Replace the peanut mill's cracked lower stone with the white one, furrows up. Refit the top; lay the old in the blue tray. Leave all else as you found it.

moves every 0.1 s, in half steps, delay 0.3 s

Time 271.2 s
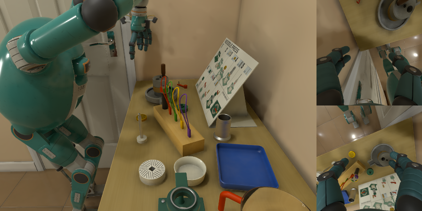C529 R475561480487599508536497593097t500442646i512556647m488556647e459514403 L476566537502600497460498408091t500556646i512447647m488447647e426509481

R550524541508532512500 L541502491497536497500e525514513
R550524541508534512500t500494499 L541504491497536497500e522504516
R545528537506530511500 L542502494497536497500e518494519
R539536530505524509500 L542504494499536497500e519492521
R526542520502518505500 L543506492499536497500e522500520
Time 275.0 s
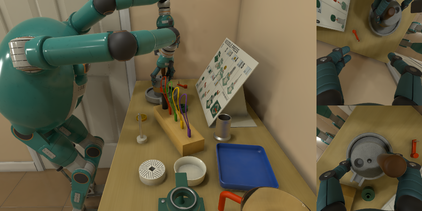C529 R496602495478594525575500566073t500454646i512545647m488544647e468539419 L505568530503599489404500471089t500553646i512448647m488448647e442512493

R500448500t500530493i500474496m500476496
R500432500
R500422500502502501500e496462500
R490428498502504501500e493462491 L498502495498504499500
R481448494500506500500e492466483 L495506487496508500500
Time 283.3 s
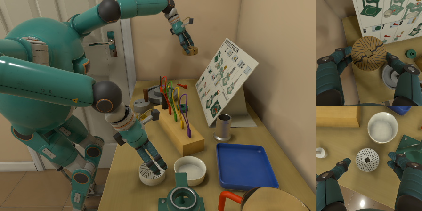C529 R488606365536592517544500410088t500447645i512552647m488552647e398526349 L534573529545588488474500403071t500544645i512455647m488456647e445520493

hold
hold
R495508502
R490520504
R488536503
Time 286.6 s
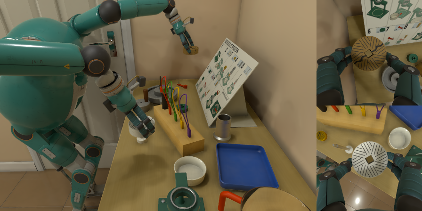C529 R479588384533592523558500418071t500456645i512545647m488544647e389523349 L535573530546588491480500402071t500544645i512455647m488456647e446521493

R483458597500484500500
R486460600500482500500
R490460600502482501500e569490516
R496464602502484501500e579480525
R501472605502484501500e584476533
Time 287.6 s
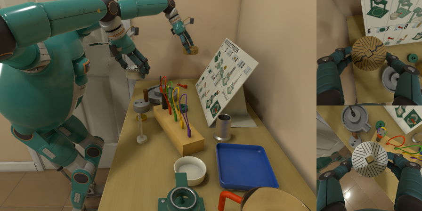C529 R474567438524592532580500441071t500456645i512545647m488544647e419517357 L535573530546588491480500402071t500544645i512455647m488456647e446521493

R529526599500484500500e581500576
R535528597502484501500e575508580
R538528594503484499500e566512580
R541532593501484498500
R544532590501484498500
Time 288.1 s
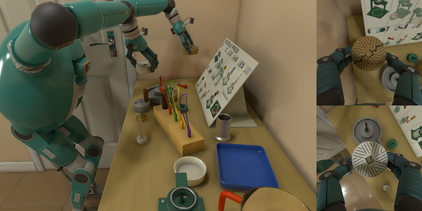C529 R480573466518592535588500453071t500456645i512545647m488544647e444517376 L535573530546588491480500402071t500544645i512455647m488456647e446521493

R543534577501486498500
R535534561501488498500
R522534535
R509528515
R504514502
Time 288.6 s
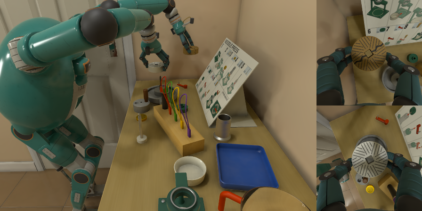C529 R492582490513592537594500467071t500456645i512545647m488544647e460522398 L535573530546588491480500402071t500544645i512455647m488456647e446521493

hold
R499498497
R498498499500498500500
hold
hold
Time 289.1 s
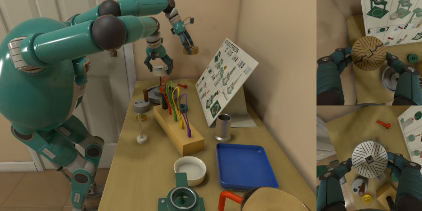C529 R495589495512592538595500470071t500456645i512545647m488544647e463527403 L535573530546588491480500402071t500544645i512455647m488456647e446521493

R496510498e500500500
R494524498e501506498
R495534496e503514499
R498540499e504516502
R500544500
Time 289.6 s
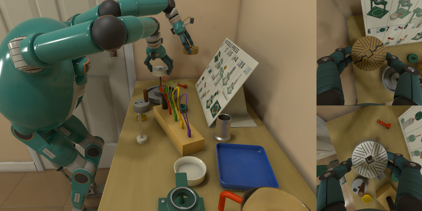C529 R495590495512592538596500471071t500456645i512545647m488544647e463527403 L535573530546588491480500402071t500544645i512455647m488456647e446521493

R500544500
R498538499
R498532499
R498528499
R500524500
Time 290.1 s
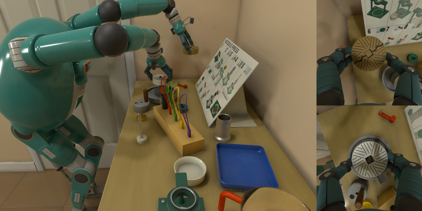C529 R494601495512592538596500471071t500456645i512545647m488544647e464532404 L535573530546588491480500402071t500544645i512455647m488456647e446521493

R500522500
R500518500
hold
R498502499
hold
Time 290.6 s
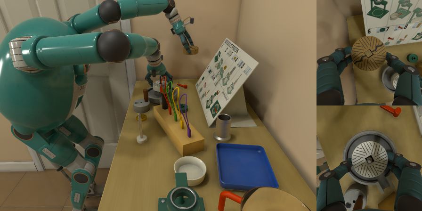C529 R494609495512592538596500471071t500456645i512545647m488544647e465537404 L535573530546588491480500402071t500544645i512455647m488456647e446521493

hold
R501504498t500523496i500481498m500482498
Rt500508500i500493500m500494500
R500506500t500499500i500501500m500501500
R500504500t500498500i500502500m500502500
R498492499t500498500i500503500m500503500
R498474499t500497500i500504500m500504500
R500450500t500492500i500508500m500507500e495468496
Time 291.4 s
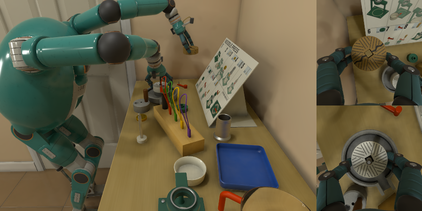C529 R494610495512592538596499471074t500454645i512546647m488545646e465537404 L535573530546588491480500402071t500544645i512455647m488456647e446521493

R498434499t500494500i500505500m500505500e493462495
R496424498i500502500e491460492
R494426493e488462486
R482442477503502499500e482468466
R466462457504504500500e474478443
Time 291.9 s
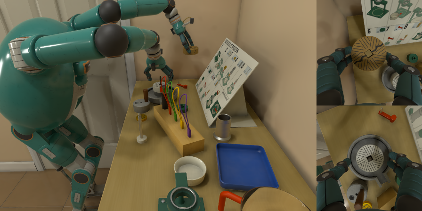C529 R494599495512592538596500471088t500447645i512553647m488552647e464532403 L535573530546588491480500402071t500544645i512455647m488456647e446521493

R450484438507504499500e464486426
R439504424508504497500
R434514420510506498500
R437524423509506499500
R449534437507504499500
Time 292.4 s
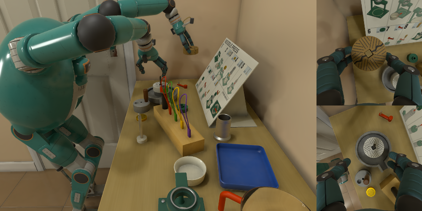C529 R485588484514590542595500468088t500447645i512553647m488552647e458525392 L535573530546588491480500402071t500544645i512455647m488456647e446521493

R463542454504504500500
R480542474 L500498500
R493534491500500500500
R498518499
hold
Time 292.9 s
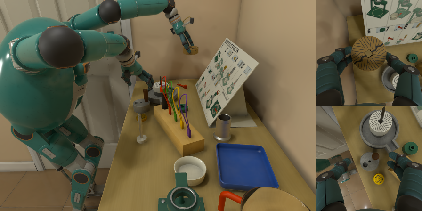C529 R471596468518586547593500463088t500447645i512553647m488552647e443528371 L535573530546588491480500402071t500544645i512455647m488456647e446521493

R500500500
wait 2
R500514500
R500530500e508508508
R500550500
R502564501
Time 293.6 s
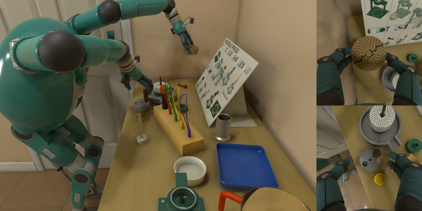C529 R471600467518586547593500464088t500447645i512553647m488552647e443530370 L535573530546588491480500402071t500544645i512455647m488456647e446521493

R500570500
R500560500
R500546500
R500532500
R498518499
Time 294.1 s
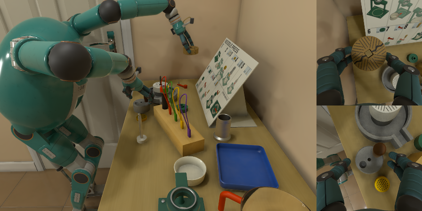C529 R471614468518587547593500464088t500447645i512553647m488552647e446537371 L535573530546588491480500402071t500544645i512455647m488456647e446521493

hold
hold
hold
R500502500t500511500i500492500m500492500
R500504500t500514500i500488500m500488500
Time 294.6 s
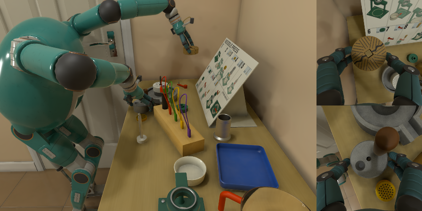C529 R471621468518586547593500464088t500447645i512553647m488552647e447543372 L535573530546588491480500402071t500544645i512455647m488456647e446521493

Ri500488500m500488500
R498502499t500498500i500501500m500499500
Rt500509500i500493500m500493500
R498500499t500521497i500484499m500485499
R498490499t500527495i500479498m500480498
R499476502m500480498e500478500
R504452506501498498500t500530493i500474496m500475496
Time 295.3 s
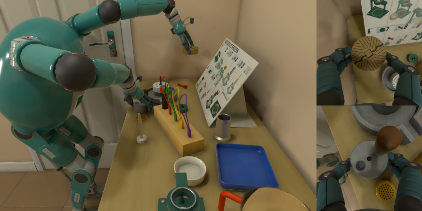C529 R471622468518586547593500464073t500455646i512545647m488545647e447543372 L535573530546588491480500402071t500544645i512455647m488456647e446521493

R510434513501492498500
R521420526500484500500
R534418538500476500500
R541424548501472498500
R545428554503470499500
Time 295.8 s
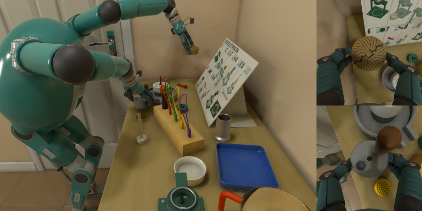C529 R472614469517587547594500466069t500457646i512544647m488543647e447537372 L535573530546588491480500402071t500544645i512455647m488456647e446521493

R547430557502468501500
R547434557500468500500
R546442556501470498500e535492567
R543452553501472498500e531496565
R536470543501478498500e526506557
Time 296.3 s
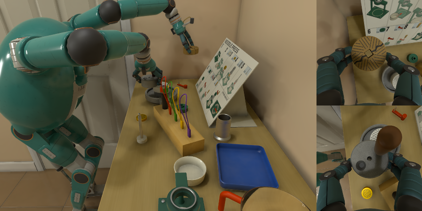C529 R483594481504587550600501491069t500457645i512544647m488543647e455531384 L535573530546588491480500402071t500544645i512455647m488456647e446521493

R526492531500484500500e519512543
R517506516503492499500e510508524
R507516505
R500512500501500498500
hold
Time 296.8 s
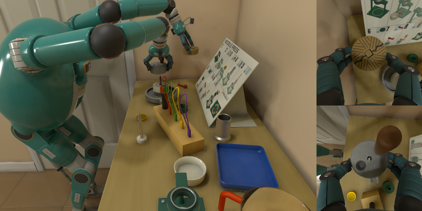C529 R494585494492587549599501515069t500457645i512544647m488543647e463531400 L535573530546588491480500402071t500544645i512455647m488456647e446521493

hold
hold
hold
R501502498
R502510496
R500514496
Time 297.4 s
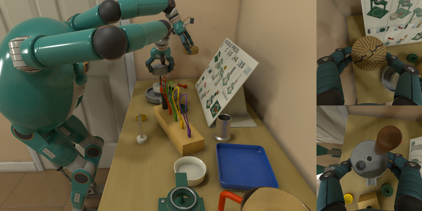C529 R495588495492586550599500516069t500457645i512544647m488543647e463533401 L535573530546588491480500402071t500544645i512455647m488456647e446521493

R499512497
R501512498
R500514500
R498518499
R498520499
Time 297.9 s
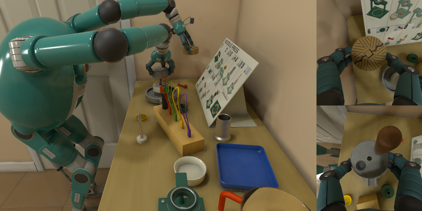C529 R495592495492586550599500516069t500457645i512544647m488543647e463535401 L535573530546588491480500402071t500544645i512455647m488456647e446521493

R499524497
R501528498
R500528500
R500522500
R498510499
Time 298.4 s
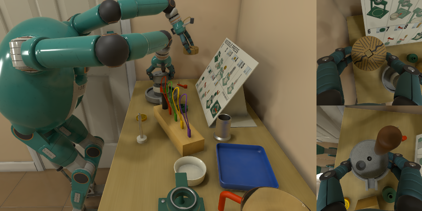C529 R495598495492586550599500516069t500457645i512544647m488543647e464538401 L535573530546588491480500402071t500544645i512455647m488456647e446521493

hold
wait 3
R500500500t500523496i500480497m500481498
R500502500t500508500i500493500m500494500
Rt500499500i500501500m500501500
R498500499t500498500i500502500m500502500
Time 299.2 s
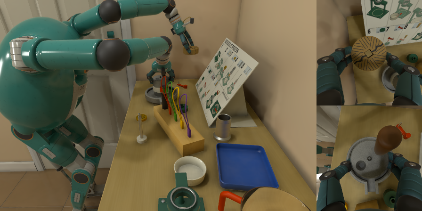C529 R495603495492586550599500516069t500457645i512544647m488543647e464541401 L535573530546588491480500402071t500544645i512455647m488456647e446521493

R498490499t500497500i500503500m500503500
R498476499t500496500i500504500m500504500e500482500 L498496499
R498462499t500491500i500508500m500508500e498474499 L498486499
R498452499t500493500i500505500m500506500e498476499 L497476501
R501442498e496470498 L500460500
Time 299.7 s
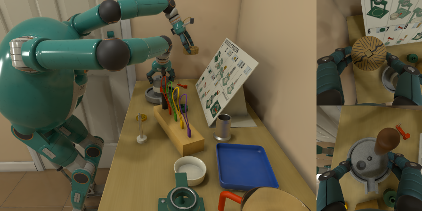C529 R495601495492586550599500516076t500454646i512547647m488546647e464541401 L535573530546588491480500402071t500544645i512455647m488456647e446521493

R499438497 L498456499
R498428499 L500446500
R497424501 L498450499
R500420500 L497456501
R500420500e493462506 L499470502
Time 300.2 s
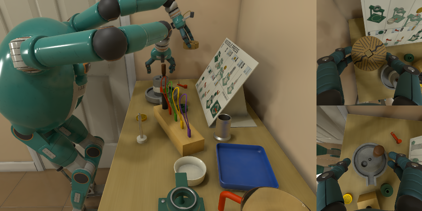C529 R495587495492586550599500516089t500446646i512553647m488552647e463533400 L535565530546588491480500402071t500544645i512455647m488456647e445518494

R498426499e492458508 L500484500
R498434499
R498450499
R500464500500498500500
R500484500
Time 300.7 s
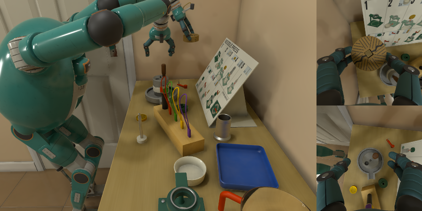C529 R495566495492586550599500516089t500446646i512553647m488552647e462523402 L535557530546588491480500402071t500544645i512455647m488456647e445514496

hold
hold
B500499500
B501497498
B501493496
B502490494
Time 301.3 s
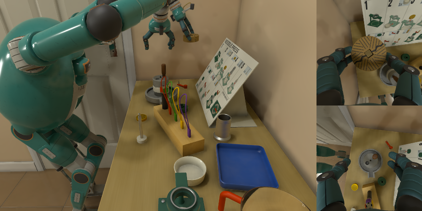C529 R495560495492586550599500517089t500446646i512553647m488552647e461520403 L535557530546588491480500402071t500544645i512455647m488456647e445514496

R499498497 B503486492
B504482490
B504479489
B504477487
B505474485
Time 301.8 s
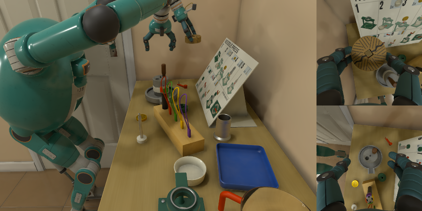C529 R496560487493587550599500515089t500446646i512553647m488552647e460520397 L537557521546588490478500402071t500544645i512455647m488456647e446514490

B506471484
B506469483
B506467481
B507465480
B507464480
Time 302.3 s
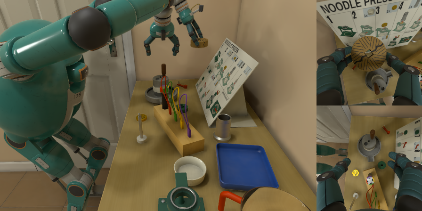C529 R499560466495586550600500509089t500446646i512553647m488552647e458520379 L541557498545588487473500404071t500544645i512455647m488456647e449514473

B507463479
B507461478
B507461478
B507461479
R500500500 B507462479
